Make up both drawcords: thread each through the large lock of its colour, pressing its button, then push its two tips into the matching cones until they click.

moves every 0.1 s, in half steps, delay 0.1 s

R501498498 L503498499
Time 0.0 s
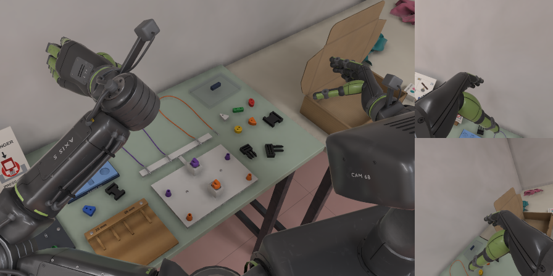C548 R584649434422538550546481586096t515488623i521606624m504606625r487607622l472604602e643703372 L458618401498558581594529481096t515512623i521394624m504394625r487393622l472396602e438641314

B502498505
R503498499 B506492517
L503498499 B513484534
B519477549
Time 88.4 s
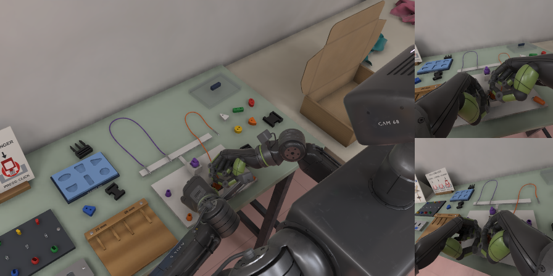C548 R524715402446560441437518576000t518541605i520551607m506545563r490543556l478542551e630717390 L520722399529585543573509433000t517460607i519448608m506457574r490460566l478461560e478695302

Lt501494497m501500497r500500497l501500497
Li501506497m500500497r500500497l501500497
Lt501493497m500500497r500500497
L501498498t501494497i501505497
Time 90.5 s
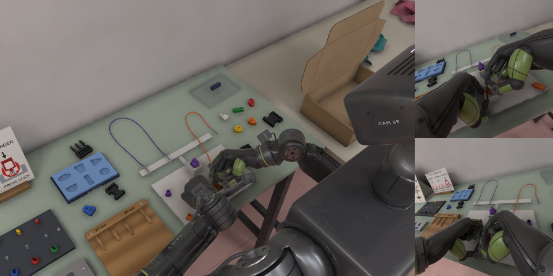C548 R524715402446560441437518576000t518541605i520551607m506545563r490543556l478542551e630717390 L520726399526592529563507423007t517469606i518437608m506457574r490460566l479461560e476694306

hold
L502500501
L502504501
L502506501
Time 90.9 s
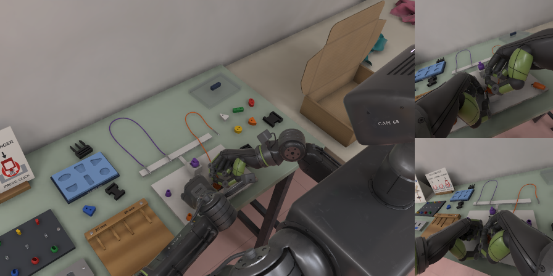C548 R524715402446560441437518576000t518541605i520551607m506545563r490543556l478542551e630717390 L520727399526592530563507423007t517469606i518437608m506457574r490460566l479461560e476694306

L502506501
R500498500 L500498500
Lt500500501
hold
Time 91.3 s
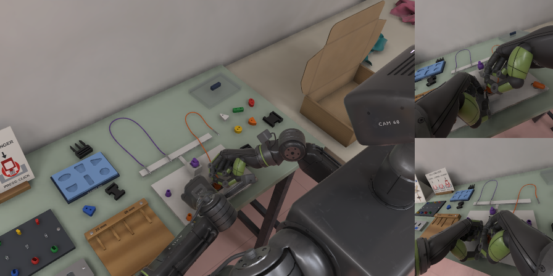C548 R524715402446560441437518576000t518541605i520551607m506545563r490543556l478542551e630717391 L520727399526592529563507423007t518469606i518437608m506457574r490460566l479461560e477694306

hold
hold
hold
Lt500495500i501505500
hold
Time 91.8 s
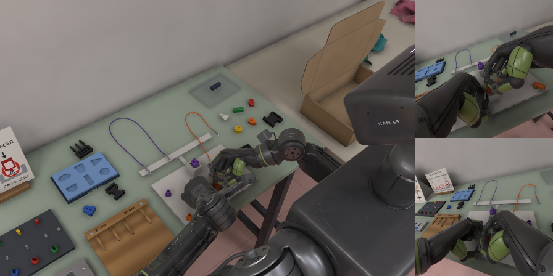C548 R524715402446560441437518576000t518541605i520551607m506545563r490543556l478542551e630717391 L520727399526592529563507423007t518469607i518437608m506457574r490460566l479461560e477694306

Li500505500
Li500505500
Lt500499500i500505500
Lt500499500i501505500
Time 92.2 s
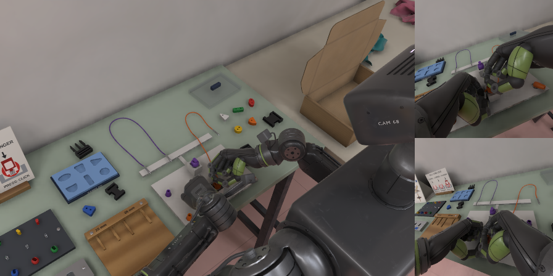C548 R524715402446560441437518576000t518541605i520551607m506545563r490543556l478542551e630717391 L520727399526592529563507423000t518464607i519444608m506457574r490460566l479461560e477694306

Lt500497500i501505500
Li500503499
L500500500t500496499
Lt500499498i500502498
